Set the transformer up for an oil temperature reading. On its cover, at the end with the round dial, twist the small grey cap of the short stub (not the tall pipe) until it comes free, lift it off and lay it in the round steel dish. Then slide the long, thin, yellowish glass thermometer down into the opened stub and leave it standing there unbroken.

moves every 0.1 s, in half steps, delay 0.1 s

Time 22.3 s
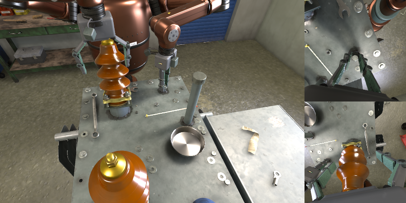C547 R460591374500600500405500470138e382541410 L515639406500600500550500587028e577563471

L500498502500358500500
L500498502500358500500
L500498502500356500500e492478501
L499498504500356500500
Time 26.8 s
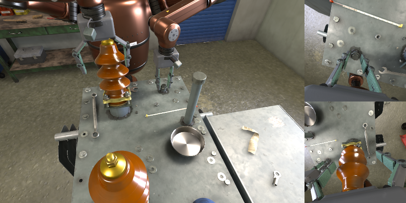C547 R460592374500600500405500470138e382541409 L515638406500600500404500473040e573554472

L500500502500644500500e507520497
L500500500500644500500
L500500500500644500500
L500500500500644500500e506518499
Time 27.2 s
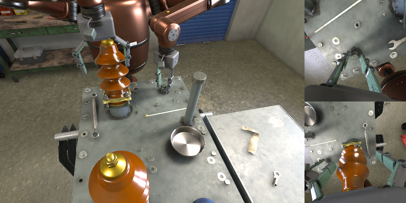C547 R460591374500600500405500470138e382541409 L515638406500600500420500560040e575557471

L498500500500644500500
L500500502500642500500
L500500502500642500500
L500500500500642500500e506520499
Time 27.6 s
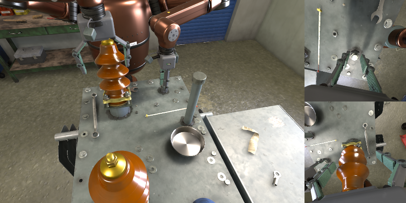C547 R460592374500600500405500470138e382541409 L515638406500600500489500599040e576560471

L500500500500644500500
L500500500500644500500e502512498
L498500502500644500500
L500500502498644500500
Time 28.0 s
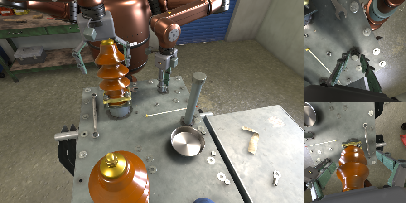C547 R460592374500600500405500470138e382541409 L515638406500600500564500577040e577564471

L500500502500644500500e504516499
L500500500500642500500
L500500500500642500500
L498500500500640500460e504518499
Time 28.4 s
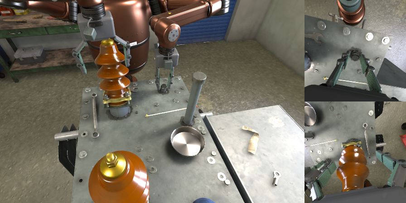C547 R460591374500600500405500470138e382541410 L515638406500600500599500516040e577566471

L500500500500626500500
L500500500500602500500
L500498500500562500500
L498498502500524500500
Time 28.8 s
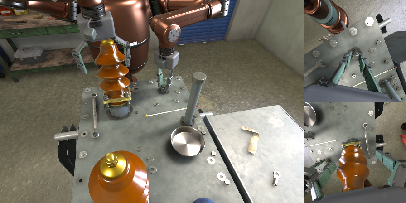C547 R460592374500600500405500470138e382541409 L516638406500600500581500441028e578569470

L498498502500480500500e500492502
L498498502500442502500
L498498502500406502500
L498498502500380500500e499486504
